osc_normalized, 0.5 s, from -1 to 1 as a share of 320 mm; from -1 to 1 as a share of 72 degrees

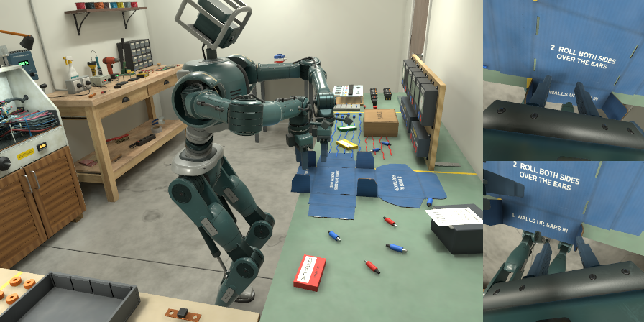R 369 -134 107, 3 15 -99, 46 -88 -12, 47. L 436 -4 76, 0 -6 -100, -1 -100 6, 44. Base. Camera 515 -1283 607, -28 88 -39, 96 27 -8

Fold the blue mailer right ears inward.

[0.000, -0.053, 0.025, -0.141, -0.147, 0.489, -1.00, 0.126, -0.038, -0.209, 0.039, 0.005, 0.001, -0.75, 0.000, 0.000, 0.000]
